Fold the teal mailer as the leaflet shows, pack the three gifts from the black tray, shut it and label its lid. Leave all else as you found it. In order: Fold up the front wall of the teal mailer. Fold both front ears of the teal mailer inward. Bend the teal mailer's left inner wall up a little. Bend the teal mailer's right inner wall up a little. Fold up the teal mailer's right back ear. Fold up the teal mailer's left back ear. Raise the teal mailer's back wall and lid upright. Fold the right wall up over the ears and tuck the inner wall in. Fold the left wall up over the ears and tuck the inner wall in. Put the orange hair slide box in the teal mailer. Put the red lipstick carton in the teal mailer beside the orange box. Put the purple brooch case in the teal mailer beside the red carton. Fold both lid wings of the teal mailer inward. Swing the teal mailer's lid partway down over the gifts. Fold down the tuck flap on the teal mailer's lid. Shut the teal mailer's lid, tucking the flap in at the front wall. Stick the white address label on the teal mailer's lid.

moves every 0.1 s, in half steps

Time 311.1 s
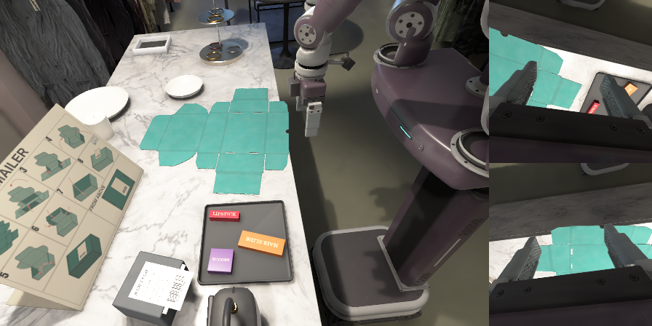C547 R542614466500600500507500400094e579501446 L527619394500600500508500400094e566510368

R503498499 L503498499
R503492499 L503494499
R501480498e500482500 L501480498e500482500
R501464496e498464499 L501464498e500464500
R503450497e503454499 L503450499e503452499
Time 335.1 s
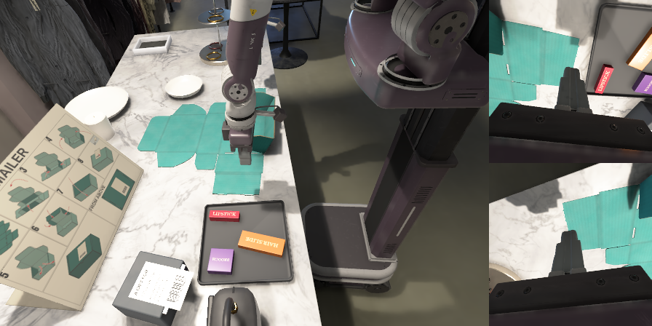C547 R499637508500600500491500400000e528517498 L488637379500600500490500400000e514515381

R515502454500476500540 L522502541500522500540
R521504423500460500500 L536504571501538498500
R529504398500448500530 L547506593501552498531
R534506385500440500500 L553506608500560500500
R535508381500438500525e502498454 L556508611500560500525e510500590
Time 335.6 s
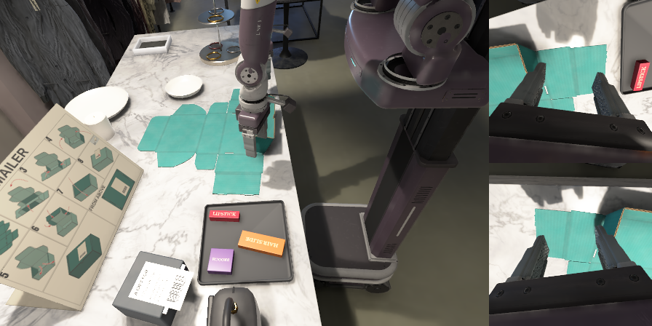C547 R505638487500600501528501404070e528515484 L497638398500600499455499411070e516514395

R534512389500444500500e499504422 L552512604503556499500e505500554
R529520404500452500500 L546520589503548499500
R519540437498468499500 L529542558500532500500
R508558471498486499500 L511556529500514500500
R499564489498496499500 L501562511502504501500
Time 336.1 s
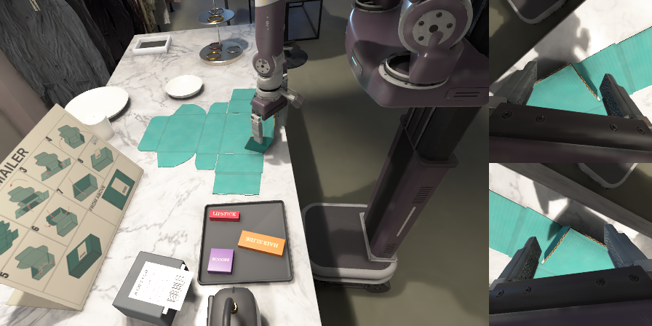C547 R510647467500600501559501420094e525521469 L506647416501600499427500431094e516521412

R491556495499498502490 L492556506502502501490
R478534495499494502500 L479534508500506500500
R468512494499492502479 L469512511500508500479
R465500493500486500500 L467500512501514503500
R469500492500480500485 L472498514499518502485
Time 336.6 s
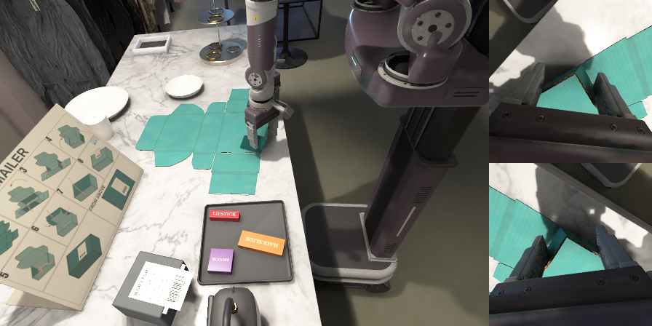C547 R504655466500600500565500424073e521530468 L500655419501600500423500436073e512529413

R480498489500472500500 L482498515500528500500
R492498487499466502490 L493498515500536500490
R500498487499464502500 L503498511500536500500
R504498489500464500488 L508498509500534500488
R506498489500466500500 L508498509500534500500
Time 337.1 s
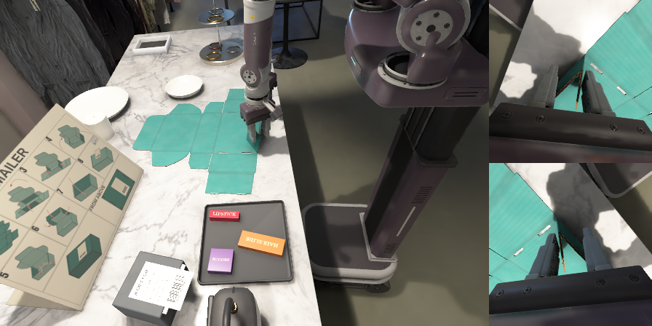C547 R501655463500600500584500446036e520530466 L498655422501600499408501461036e512530415

R508498490500466500486 L508498509500536500490
R509498490500464500500 L510500508500536500486
R509498490500464500490 L513500506500536500487
R511498491500468500491 L513498504502532501500
R509500492499474502492 L511500506502524501492
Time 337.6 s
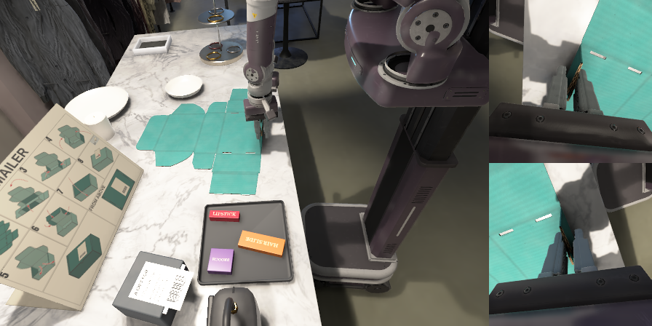C547 R503655461500600500597500475015e521530465 L500655423501600499400501493015e513529417

R504498495499486502493 L505498504500514500492
R503500497500496500487 L503498503500504500493
L501500503500498500494
L501500503500498500494
hold
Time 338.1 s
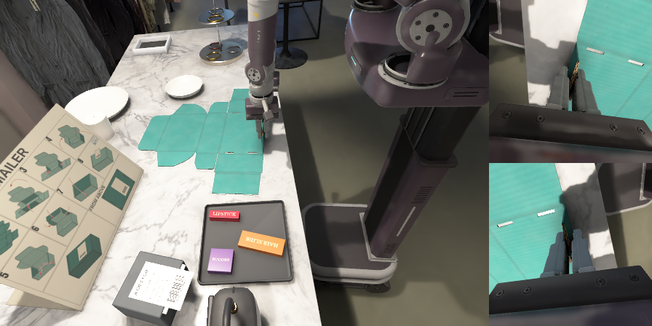C547 R504655461499600500598501483012e521530464 L500655424500600500400500501012e513529417

L501500503500496500500
hold
R503500499500506500511 L501500503500494500511
R500500500500516500500 L500500500500484500500
R497500501501528498523 L499500497500472500517
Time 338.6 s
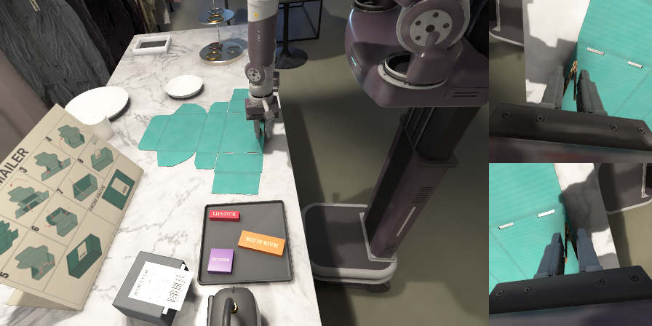C547 R503655461499600501597501477035e521530464 L500655424500600500400500494036e514529417

R496498505500534500500 L496498494500466500500
R494498506500536500514 L492498493500462500514
R495498509500540500500 L492498491500460500500
R496498511500542500515 L493498489500458500515
R502498513500540500500 L500498487500458500500
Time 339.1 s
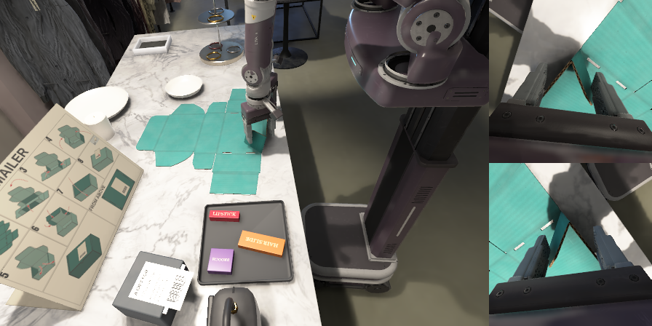C547 R502655463500600501583501445066e521530466 L498655422500600500408500460066e513530415

R508496513500538500518 L506494487500462500517
R519488513500534500500 L516486484500466500500
R528474511500530500504 L524472485500470500504
R527448509500522500500 L528446486500480500500
R522428505500516500500 L520426483500484500480
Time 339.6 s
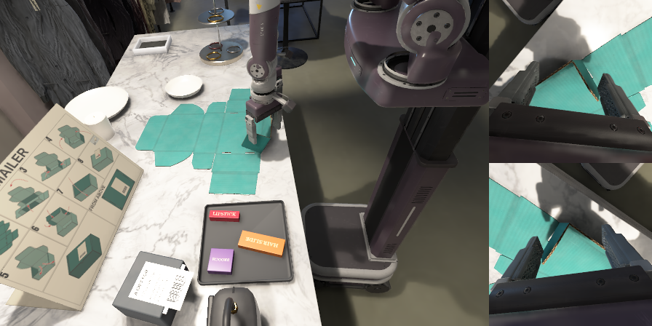C547 R506647466500600501566501425088e524524468 L502647418500600500422500437087e515523413

R504432501500524500500 L499438458500474500500
R482452496500538500504 L476464425500458500460
R458470493501556498500 L455488399501442498471
R444482492501568498500 L443498384499434497466
R444486492500572500500 L441502377498432499500
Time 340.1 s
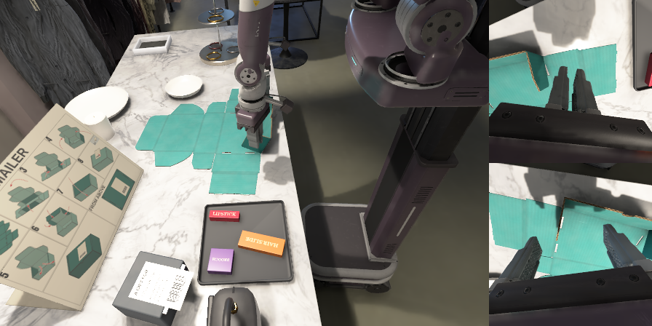C547 R498638465501600501526501403092e527516469 L493640396501600501458501409012e514516395

R449486494499566502500 L448502384498436499488
R463486496499550502500 L462500410497448501500
R479490499500534500500 L474498439497464501500
R491496501500518500500 L489498471497482501500
L497498491
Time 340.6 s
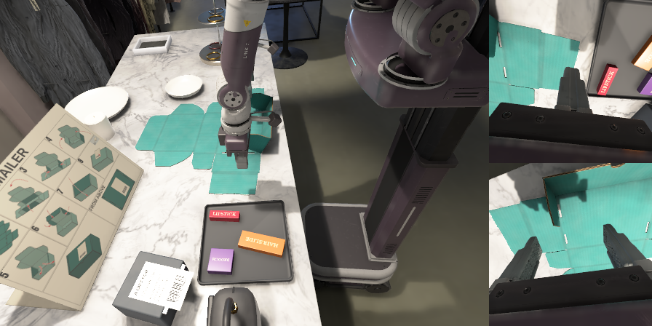C547 R490636464501600501491501400092e525518469 L485641379501600500491500400000e511518381

hold
R502498501
R501500498
R492512493
R482528486
